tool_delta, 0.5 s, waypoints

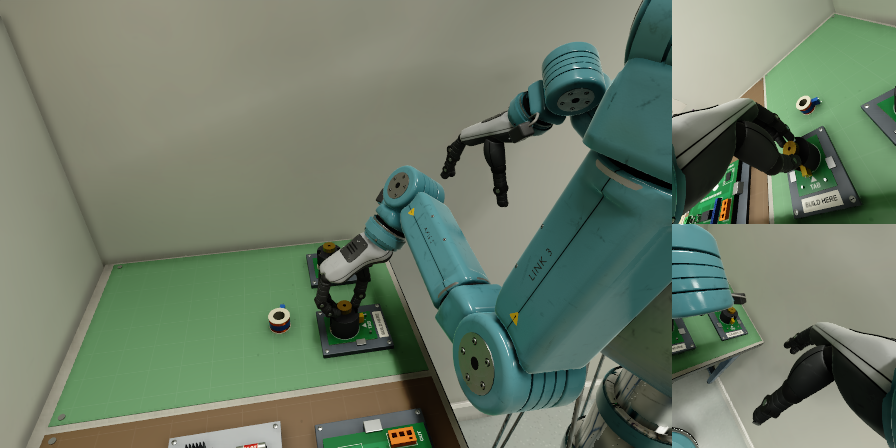R 227 353 630, 0 100 0, -56 0 83, 96, tips 15 -12 123, 21 106 124, 4 106 125. L 7 512 514, 0 100 0, 92 0 39, 21, tips 15 -26 125, 24 -62 126, 6 -63 125. Base. Camera 1434, -1 56 83, 100 1 0

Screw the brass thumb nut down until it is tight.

R500500500 L501500500499500592481t501487497i500508499m500507498 B500500500
